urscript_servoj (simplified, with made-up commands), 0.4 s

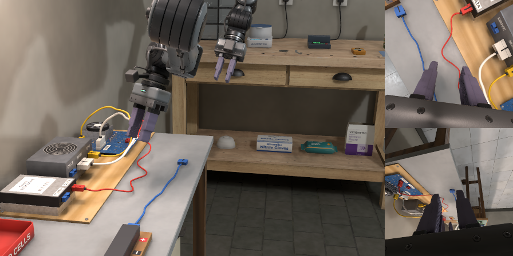R joints 23 81 -104 124 2 -8 4, 145 -239 185, 16 57 -81, -99 5 -16, 27. L joints 11 42 -83 111 49 -90 -90, 261 230 138, 21 36 -91, 84 -54 -2, 39. Torso joints 701. Base. Camera -165 1339 562, 24 -92 -33, -97 -25 0
right: servoj([0.4087, 1.4167, -1.8067, 2.1566, 0.0362, -0.1358, 0.0781])
right: rq_move(183)
left: servoj([0.1834, 0.7271, -1.4467, 1.9318, 0.8552, -1.5745, -1.5774])
left: rq_move(150)
set_torso([0.701])
set_base([0.000, 0.000, 0.0000])

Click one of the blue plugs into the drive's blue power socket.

right: servoj([0.4079, 1.4126, -1.8071, 2.1536, 0.0383, -0.1366, 0.0781])
left: servoj([-0.2994, 0.7101, -0.8548, 1.8426, 0.7806, -1.3563, -1.6200])
set_torso([0.702])
